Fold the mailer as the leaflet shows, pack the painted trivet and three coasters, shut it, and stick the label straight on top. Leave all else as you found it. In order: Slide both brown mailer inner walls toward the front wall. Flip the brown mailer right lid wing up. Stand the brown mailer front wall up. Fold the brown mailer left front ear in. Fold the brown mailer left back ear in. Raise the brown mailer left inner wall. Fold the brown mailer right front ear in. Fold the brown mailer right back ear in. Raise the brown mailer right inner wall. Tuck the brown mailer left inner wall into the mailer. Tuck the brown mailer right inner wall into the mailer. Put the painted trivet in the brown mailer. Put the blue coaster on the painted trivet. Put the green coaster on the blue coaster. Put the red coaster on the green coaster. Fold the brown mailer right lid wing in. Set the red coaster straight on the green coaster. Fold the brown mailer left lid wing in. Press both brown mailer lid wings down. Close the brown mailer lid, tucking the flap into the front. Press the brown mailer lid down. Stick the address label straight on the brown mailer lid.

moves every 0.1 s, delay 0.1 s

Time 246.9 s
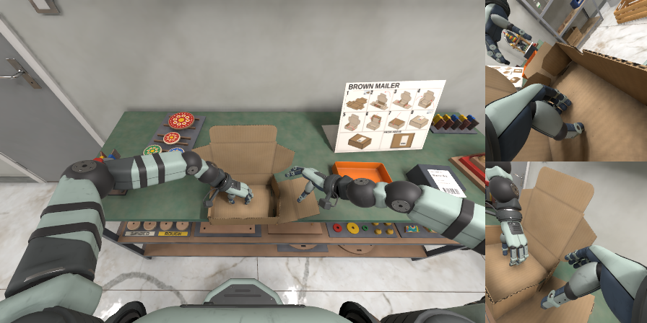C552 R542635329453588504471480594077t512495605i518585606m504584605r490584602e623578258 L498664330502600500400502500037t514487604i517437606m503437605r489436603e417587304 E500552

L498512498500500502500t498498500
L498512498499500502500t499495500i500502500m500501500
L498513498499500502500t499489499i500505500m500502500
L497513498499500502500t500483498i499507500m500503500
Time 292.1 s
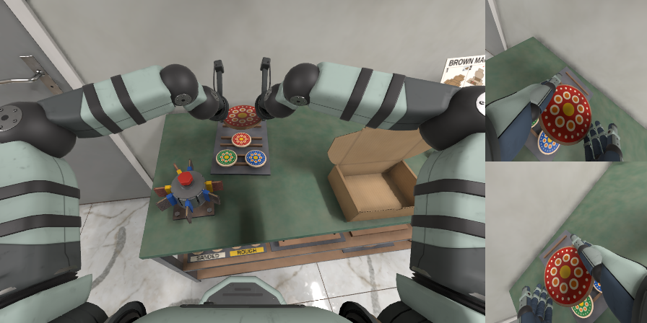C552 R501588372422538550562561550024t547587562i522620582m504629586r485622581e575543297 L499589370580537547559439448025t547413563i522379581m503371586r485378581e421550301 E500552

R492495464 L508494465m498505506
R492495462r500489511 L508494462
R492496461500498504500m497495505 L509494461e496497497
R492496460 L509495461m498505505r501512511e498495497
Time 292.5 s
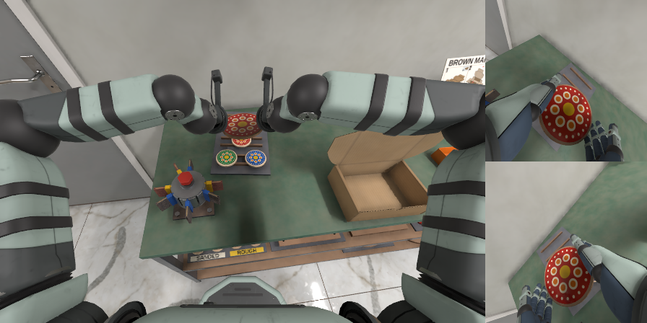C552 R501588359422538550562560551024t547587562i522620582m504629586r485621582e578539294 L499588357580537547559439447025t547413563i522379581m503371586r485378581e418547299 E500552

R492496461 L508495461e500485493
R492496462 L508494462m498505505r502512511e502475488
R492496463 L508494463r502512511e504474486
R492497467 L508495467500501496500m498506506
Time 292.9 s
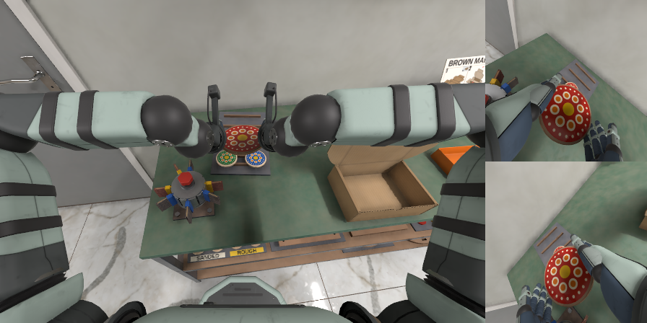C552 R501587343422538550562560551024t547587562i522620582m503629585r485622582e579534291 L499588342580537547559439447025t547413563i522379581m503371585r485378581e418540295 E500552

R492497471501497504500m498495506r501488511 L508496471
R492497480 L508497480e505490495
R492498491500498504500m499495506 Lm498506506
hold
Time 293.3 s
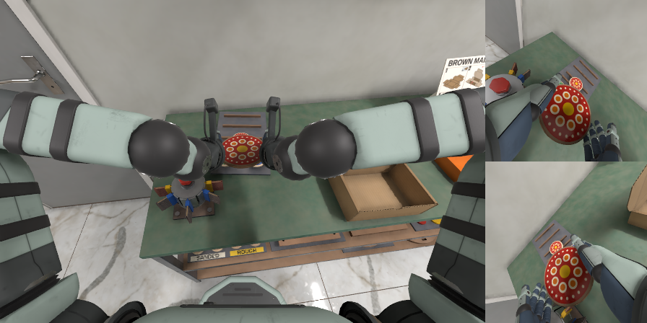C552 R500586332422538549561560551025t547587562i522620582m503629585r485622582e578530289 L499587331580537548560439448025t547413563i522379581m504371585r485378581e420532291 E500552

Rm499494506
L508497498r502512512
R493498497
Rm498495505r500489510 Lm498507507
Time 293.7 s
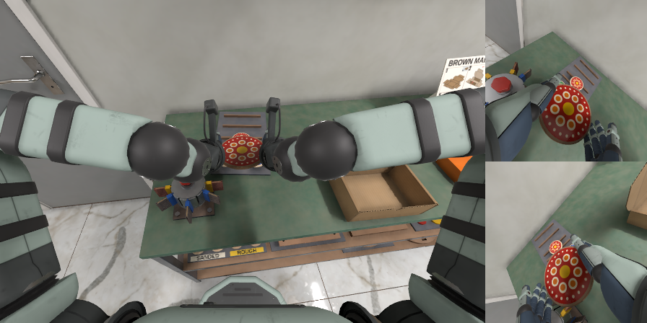C552 R500587332422538549562560551024t547587562i522620582m504629586r486621582e578530288 L498587330580538547560439448025t547413563i522379581m504371585r485378581e420532290 E500552

Lr502513512 B500499500
B499497500
Rr500489511 B498496500
B498495501
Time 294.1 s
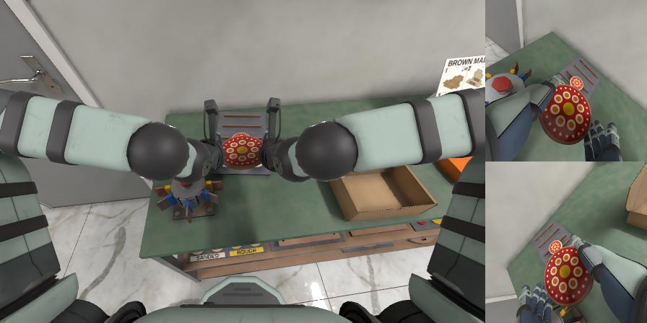C552 R500587332422538549562560551024t547587562i522620582m504629585r486621582e578530288 L499587330580538547560439448025t547413563i522379581m504371585r485378582e421532290 E500552

Lm498507507 B498494501
Rm498494506 B498493501
B498493501
B497492501
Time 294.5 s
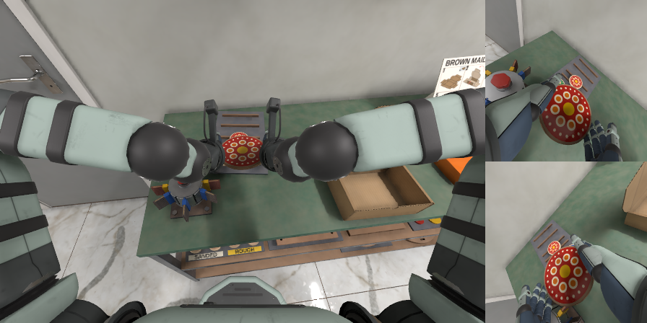C552 R500587332422538549561560551024t547587562i522620582m504629585r485622581e578530288 L499587330580538547560439448025t547413563i522379581m504371586r485379582e420532290 E500552

Lr501512511 B497491501
B497491501
B497491501
B496490501
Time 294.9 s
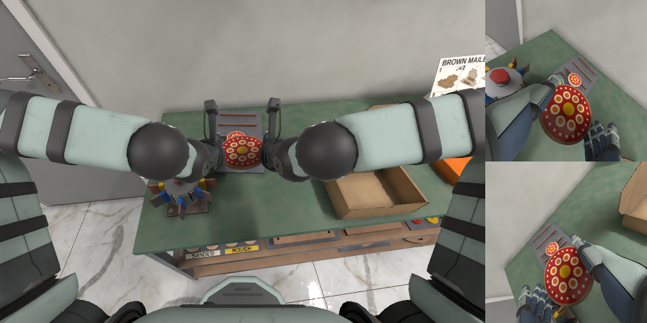C552 R500587332422538549561560551024t547587562i522620582m504629585r485622581e578530288 L499587330580538547560439448025t547413563i522379581m504371586r485379582e420532291 E500552

Rm498494507 B496490501
B496490501
Lr501511511 B497490501
Rm498494506 Lm497507508 B497490502
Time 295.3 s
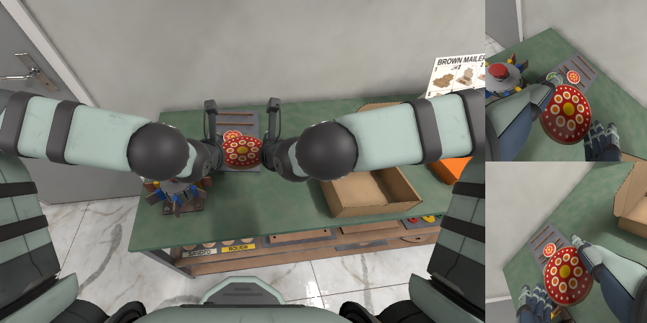C552 R500587332422538549561560551025t547587562i522620582m504629585r485622581e578530288 L499587330580538547560439448025t547413563i522379581m504371586r485379582e420532290 E500552

Rm498494507r499487512 B497490501
Rm498494506 Lm497507508 B496491501
Rm498494506 B497492501
Rm498491509r500488511 Lm498508508 B497492501
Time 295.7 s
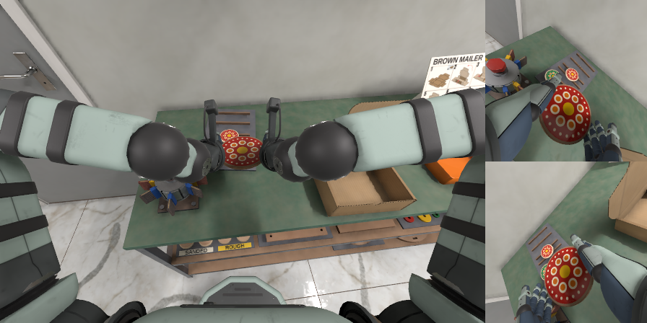C552 R500587332422538549562560551025t547587562i522620582m503630585r485621582e578530288 L498587330580538547560439448025t547413563i522379581m503371585r485378581e420532290 E500552

Rm498494505 Lm498509509r502512512 B498493501
Rm497495504r501490510 B498494501
Rm497495503 Lm499507507 B498495501
Rr501491509 Lr503512512 B498496500
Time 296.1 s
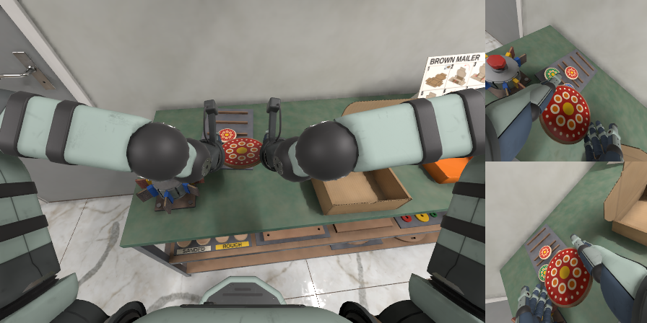C552 R501587332422538549562560551024t547587562i522620582m504628587r484620584e577530288 L498587330579538547560439448025t547413563i522379581m503371586r484377581e420532290 E500552

B499497500
Rr502489511 Lm498507506
Rm497497503r502489510
Rm497497502 Lm497506506
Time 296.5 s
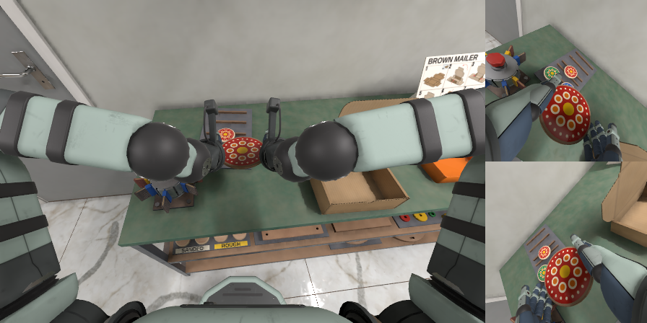C552 R500587332422538549562560551024t547587562i522620582m504628586r485622581e577530288 L498587330580538547560439448025t547413563i522379581m504371586r485378581e420532291 E500552

Rm497498503 Lm497506506 B499498500
Rm497497503 Lm497507507 B499497501
Rm497498503r501489511 Lm497507507r501512511 B499496501
Rm497496505 B498495500
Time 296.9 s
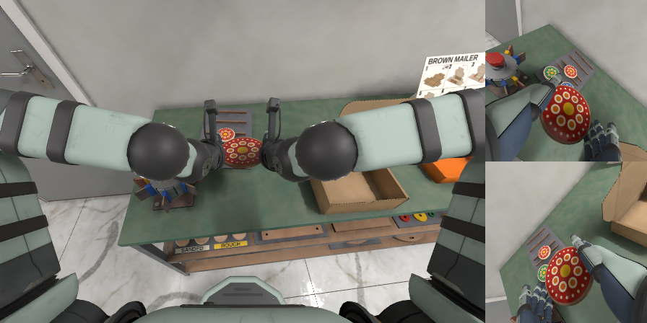C552 R500587332422538549561560551025t547587562i522620582m504630584r486622581e578530288 L499587330580537547560439448025t547413563i522379581m504371586r486378581e421532290 E500552

B497493500
Rm497495506 Lm497506506 B497492501
Rm498493507r500487513 B498492501
Rm498493508 B497492501
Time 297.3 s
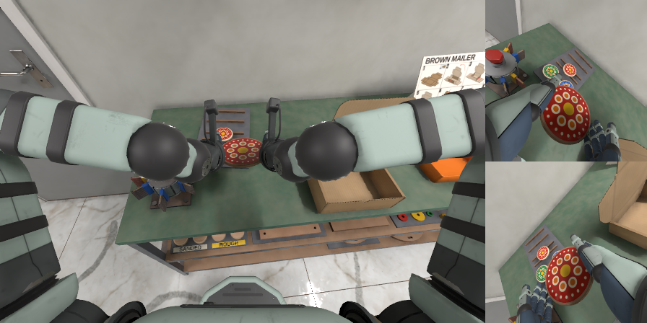C552 R500587332422538549561560551025t547587562i522620582m503630584r486623580e578530288 L499587330580537547560439448025t547413563i522379581m504372586r485379582e420532290 E500552

Rm498493508 B497491501
Rm498493508 B497490502
Rr500487512 B497490502
B496490501
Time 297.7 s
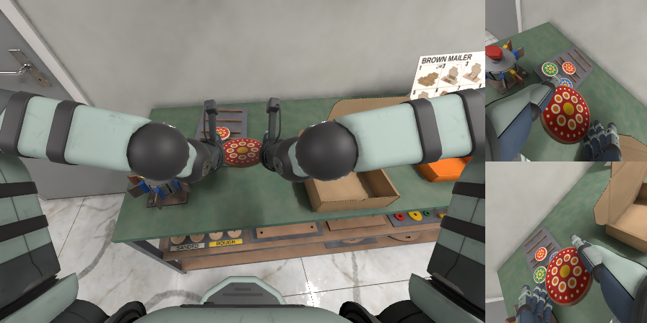C552 R500587332422538549561560551024t547587562i522620582m503629585r485622581e578530288 L499587330580538547560439448025t547413563i522379581m504371585r485379582e420532291 E500552

Rm499493507 B496490501
B496490501
B497490501
Lm497506507r502510510 B497490501
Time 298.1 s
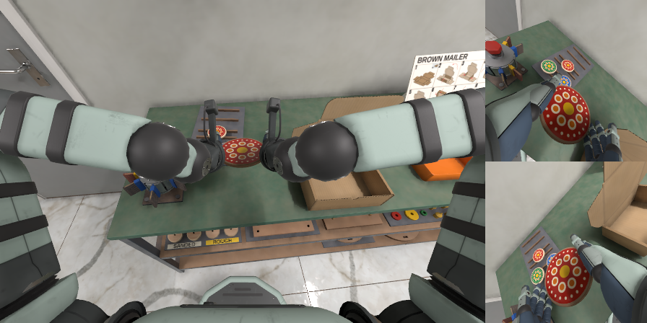C552 R500587332422538549562560551024t547587562i522620582m503629586r485621583e578530288 L498587330580538547560439448025t547413563i522379581m504371585r485379582e420532290 E500552

B497491501
B497492501
B497493501
Rr500489510 B497493501
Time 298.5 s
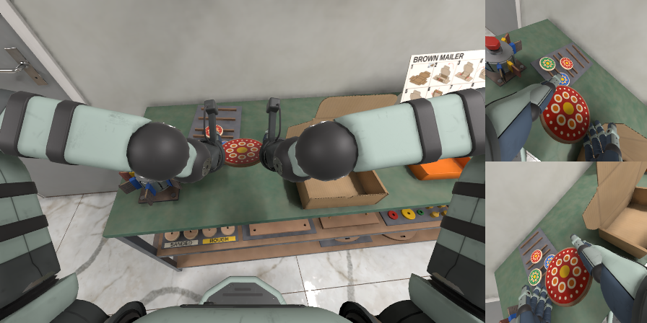C552 R500587332422538549561560551024t547587562i522620582m503628586r485621583e577530288 L498587330580538547560439448025t547413563i522379581m503371585r485378581e420532290 E500552

Rm499494506 Lm497507507 B498494501
Rr500490510 Lm498507507r502512512 B499495501
B499497500
Lm498505505 B499498500
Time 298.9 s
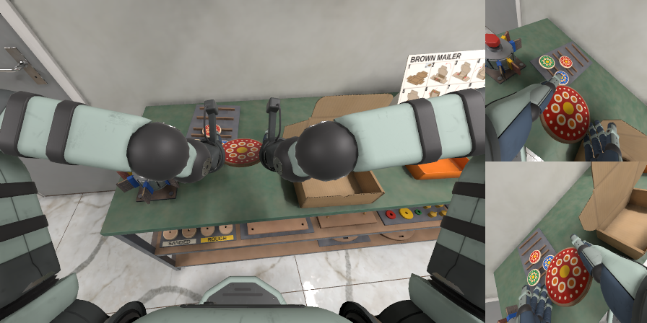C552 R500586332422538549561560551024t547587562i522620582m504628586r485621583e577530288 L499587330580538547560439448025t547413563i522379581m503372586r485377581e420532291 E500552

Rm499494506r500490510 Lr502512512
B500499500
Lr502513512 B499498500
Lr502512512 B499497500
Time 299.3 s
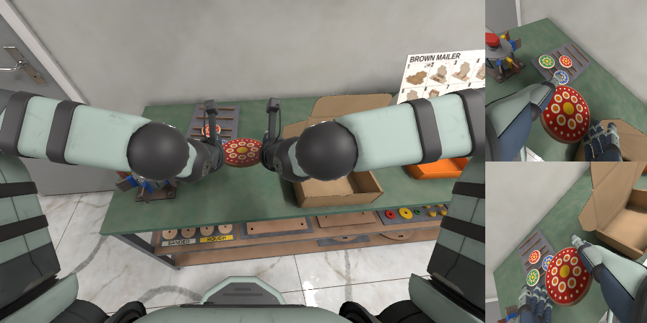C552 R500587332422538549561560551024t547587562i522620582m504629586r486622582e578530288 L499587330580538547560439448025t547413563i522379581m503371586r485378581e420532291 E500552

Lr502513512 B499496501
B498495501
B497493501
Rr499489510 B497492501
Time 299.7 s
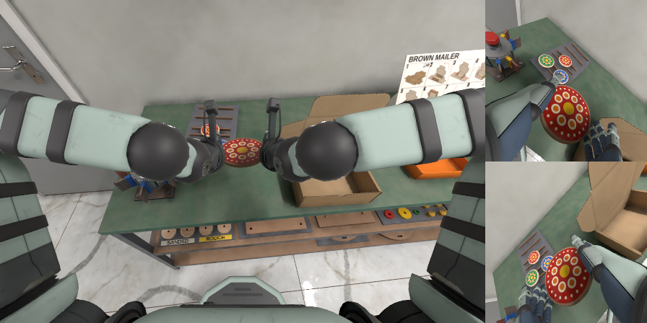C552 R500587332422538549562560551024t547587562i522620582m504629585r486622582e578530288 L499587330580538547560439448025t547413563i522379581m504371585r485378582e420532290 E500552

B497492501
Lm498506506 B497491501
Rr499490510 B497490501
Rr499489511 B497490501
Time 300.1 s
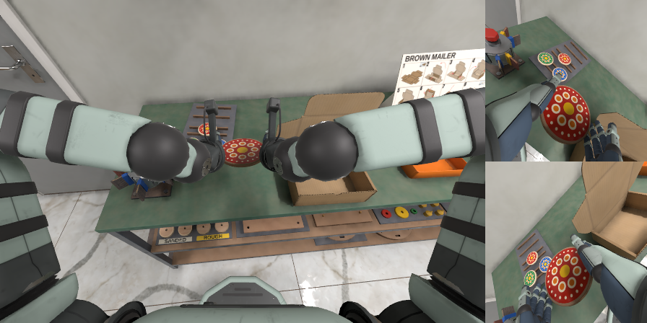C552 R500587332422538549561560551024t547587562i522620582m504629585r485621582e578530288 L499587330580538547560439448025t547413563i522379581m504371585r485379582e420532290 E500552

Lr501511510 B497490501
Rr499489511 Lm497506506 B496490501
B496491501
B497491501
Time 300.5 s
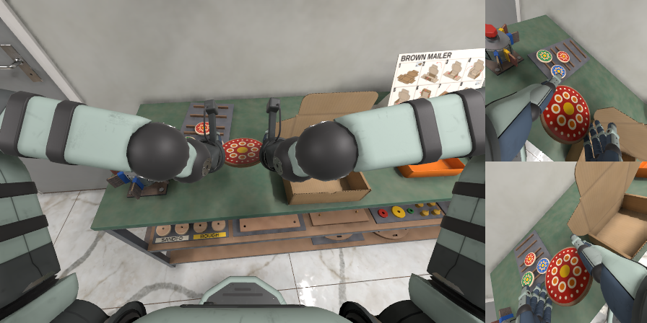C552 R500587332422538549561560551024t547587562i522620582m504629585r485622582e578530288 L499587330580538547560439448025t547413563i522379581m504371585r485379582e420532290 E500552

B498492501
Rm499494507 Lr502511511 B497493501
B497494501
B498494501
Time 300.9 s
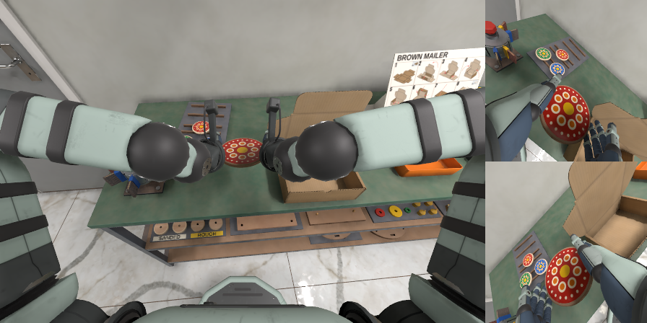C552 R500587332422538549561560551024t547587562i522620582m504629585r485622581e577530288 L499587330580538547560439448025t547413563i522379581m504371585r485379582e420532290 E500552

Lm498507507r502511511 B499496501
Rm499495506 B499498500
Rr499488511
B500499500
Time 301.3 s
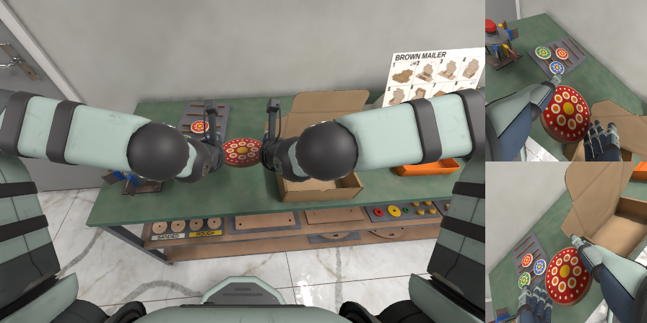C552 R500587332422538549561560551025t547587562i522620582m504630585r485622581e577530288 L498587330580538547560439448025t547413563i522379581m504371585r485378581e420532291 E500552

Rm499494506r500488511 B499497501
Lr501512511 B498495501
B498493501
Rr501489511 B498492500
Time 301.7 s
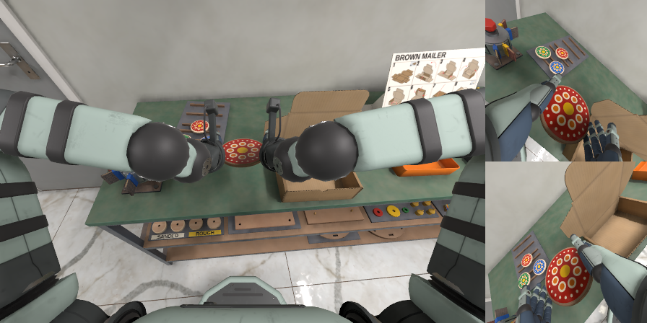C552 R501587332422538549561560551024t547587562i522620582m504628587r484621582e578530288 L499587330580538547560439448025t547413563i522379581m504371585r486378582e421532290 E500552

Rm498495504 B497491501
B496491501
B497491501
Rm498494506r501488512 B497492501
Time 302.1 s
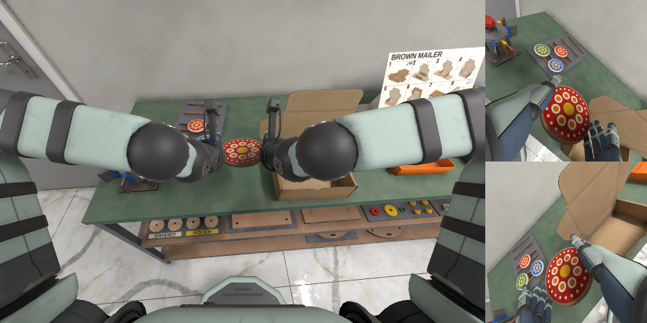C552 R500587332422538549561560551024t547587562i522620582m504629586r485622581e578530288 L499587330580538547560439448025t547413563i522379581m504371586r485379582e420532290 E500552

Rm498495505 Lr501510510 B498493501
B498495501
B499497500
Rm497495506
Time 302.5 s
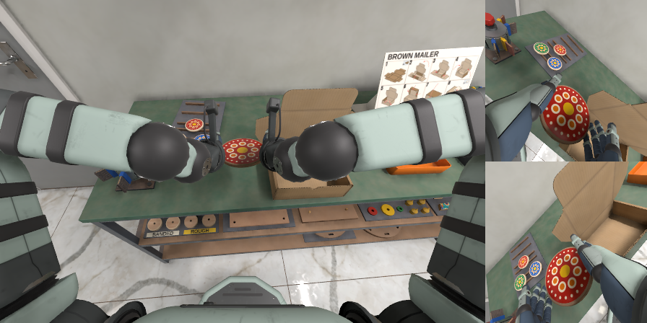C552 R500587332422538549561560551024t547587562i522620582m504629585r485622581e577530288 L498587330580538547560439448025t547413563i522379581m504371585r485378582e420532291 E500552

Rr502488512 B500499500
B500498501
Rm497494506 B500496501
Rm497494506r501487512 Lm498507508 B499495500
